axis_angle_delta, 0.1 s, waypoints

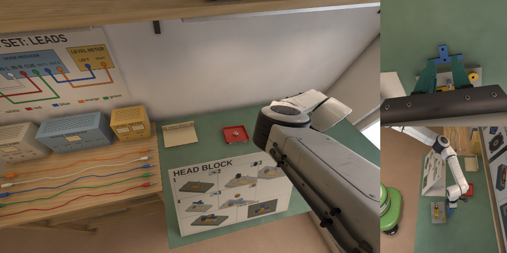R 745 -363 74, 5 1 -100, 6 -100 -1, 31. Base. Camera 514 177 680, 58 -14 -80, -24 -97 0

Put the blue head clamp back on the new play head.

position: 0.7 0.2 -2.7; rotation: -0.10 0.99 0.01 2.6
base: 0.0 0.0 0.0
